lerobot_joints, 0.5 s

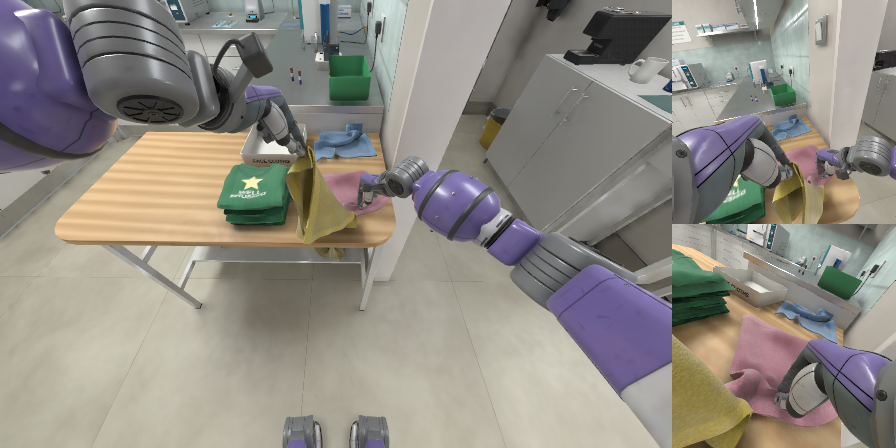R joints 76 28 -61 75 43 -50 37, 629 -77 815, -2 21 -98, 98 18 2, 0, tips 16 39 123, 16 55 124, 6 45 63, -10 43 56. L joints 122 53 -86 130 58 -67 96, 490 60 1094, 12 -43 -89, -99 -7 -10, 0, tips 15 -44 123, 16 -59 127, 7 -45 63, -11 -43 55. Torso joints 435. Base. Head 0 52. Camera 160 0 1311, 62 0 -78, 0 -100 0
{"right_j1.pos": 76.0, "right_j2.pos": 27.6, "right_j3.pos": -61.0, "right_j4.pos": 75.4, "right_j5.pos": 43.2, "right_j6.pos": -49.8, "right_j7.pos": 37.3, "right_grip.pos": 0, "right_thumb_x.pos": 16.3, "right_thumb_y.pos": 38.6, "right_thumb_z.pos": 122.8, "right_index_x.pos": 16.2, "right_index_y.pos": 55.5, "right_index_z.pos": 124.3, "right_middle_x.pos": 6.2, "right_middle_y.pos": 45.0, "right_middle_z.pos": 62.8, "right_ring_x.pos": -10.0, "right_ring_y.pos": 42.7, "right_ring_z.pos": 55.9, "left_j1.pos": 122.3, "left_j2.pos": 52.9, "left_j3.pos": -86.3, "left_j4.pos": 129.8, "left_j5.pos": 57.6, "left_j6.pos": -66.6, "left_j7.pos": 96.5, "left_grip.pos": 0, "left_thumb_x.pos": 15.4, "left_thumb_y.pos": -43.6, "left_thumb_z.pos": 123.1, "left_index_x.pos": 16.1, "left_index_y.pos": -59.3, "left_index_z.pos": 126.7, "left_middle_x.pos": 6.6, "left_middle_y.pos": -45.0, "left_middle_z.pos": 63.0, "left_ring_x.pos": -10.7, "left_ring_y.pos": -42.7, "left_ring_z.pos": 55.4, "t1.pos": 434.7, "forward.pos": 0.0, "left.pos": 0.0, "turn_left.pos": 0.0, "pan.pos": -0.1, "tilt.pos": 51.7}

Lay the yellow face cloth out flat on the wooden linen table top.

{"right_j1.pos": 78.4, "right_j2.pos": 29.3, "right_j3.pos": -59.5, "right_j4.pos": 80.5, "right_j5.pos": 44.6, "right_j6.pos": -55.7, "right_j7.pos": 38.5, "right_grip.pos": 0, "right_thumb_x.pos": 16.4, "right_thumb_y.pos": 50.9, "right_thumb_z.pos": 118.2, "right_index_x.pos": 18.3, "right_index_y.pos": 42.1, "right_index_z.pos": 118.9, "right_middle_x.pos": 6.1, "right_middle_y.pos": 45.0, "right_middle_z.pos": 62.6, "right_ring_x.pos": -9.9, "right_ring_y.pos": 42.2, "right_ring_z.pos": 56.0, "left_j1.pos": 122.5, "left_j2.pos": 54.2, "left_j3.pos": -86.0, "left_j4.pos": 130.6, "left_j5.pos": 58.2, "left_j6.pos": -66.5, "left_j7.pos": 96.0, "left_grip.pos": 0, "left_thumb_x.pos": 17.0, "left_thumb_y.pos": -61.7, "left_thumb_z.pos": 115.0, "left_index_x.pos": 20.2, "left_index_y.pos": -33.3, "left_index_z.pos": 115.7, "left_middle_x.pos": 6.5, "left_middle_y.pos": -45.0, "left_middle_z.pos": 63.0, "left_ring_x.pos": -10.8, "left_ring_y.pos": -42.8, "left_ring_z.pos": 55.3, "t1.pos": 434.6, "forward.pos": 0.0, "left.pos": 0.0, "turn_left.pos": 0.0, "pan.pos": -0.1, "tilt.pos": 51.7}
